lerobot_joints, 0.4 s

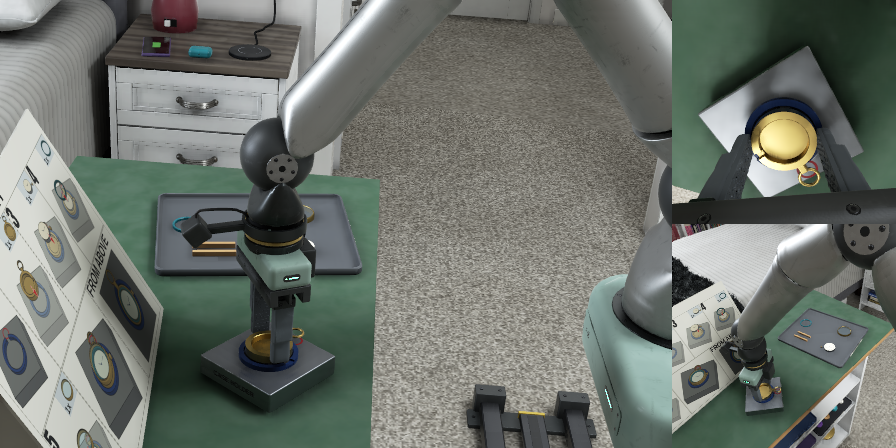R joints -4 33 6 109 -5 38 -12, 521 77 52, 0 0 -100, 44 -90 0, 53. Torso joints 445. Base. Camera 441 1099 708, 1 -90 -45, -100 -5 6
{"j1.pos": -4.3, "j2.pos": 32.7, "j3.pos": 6.1, "j4.pos": 109.4, "j5.pos": -5.5, "j6.pos": 38.2, "j7.pos": -12.3, "grip.pos": 48, "t1.pos": 445.2, "forward.pos": 0.0, "left.pos": 0.0, "turn_left.pos": 0.0}

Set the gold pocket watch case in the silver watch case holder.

{"j1.pos": -4.3, "j2.pos": 33.2, "j3.pos": 6.0, "j4.pos": 109.5, "j5.pos": -5.6, "j6.pos": 37.6, "j7.pos": -12.2, "grip.pos": 43, "t1.pos": 445.2, "forward.pos": 0.0, "left.pos": 0.0, "turn_left.pos": 0.0}
